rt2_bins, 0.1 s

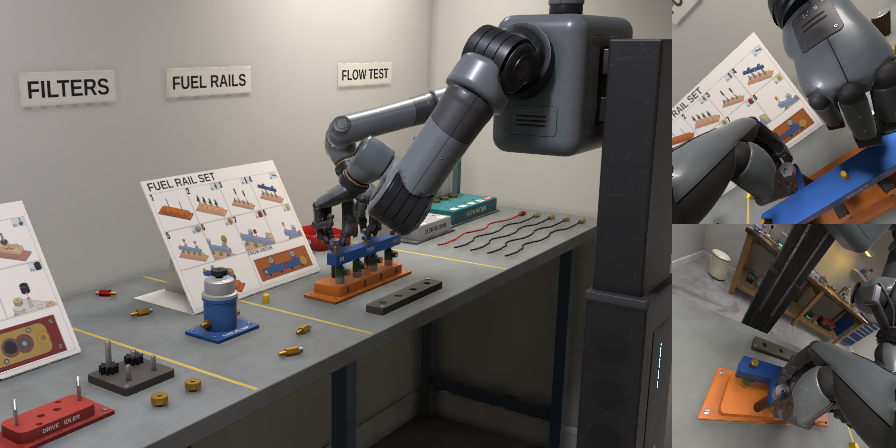R 529 -52 120, 1 -1 -100, -92 40 -1, 18, tips 16 30 123, 25 65 124, 6 64 125, -13 40 62. L 527 78 121, 0 1 -100, -100 -4 0, 18, tips 17 -28 124, 25 -63 125, 6 -63 124, -13 -40 64. Base. Camera -552 1517 544, 59 -78 -21, -80 -60 0

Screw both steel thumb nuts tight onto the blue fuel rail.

0 128 128 128 128 127 86 245 128 128 128 128 128 128 128 128 128 128 128 127 128 128 128 128 128 86 247 128 128 128 128 128 128 128 128 128 128 128 128 128 128 128
